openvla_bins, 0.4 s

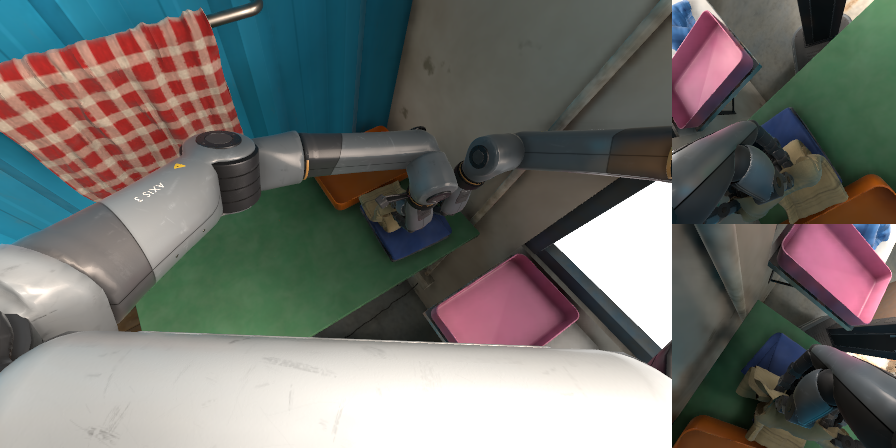R 254 -80 746, -38 -22 90, 17 94 30, 0, tips 15 41 122, 24 56 125, 6 57 125, -13 51 122. L 152 -39 720, -26 -28 92, -44 -81 -37, 1, tips 16 -39 123, 24 -56 125, 6 -58 125, -13 -53 122. Base. Head 2 62. Camera 741, 0 -47 -88

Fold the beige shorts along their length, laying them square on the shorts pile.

130 133 129 131 126 129 0 128 128 128 128 128 128 128 128 128 128 128 128 130 134 129 132 126 129 0 128 128 128 128 128 128 128 128 128 128 129 128 128 128 128 128 128
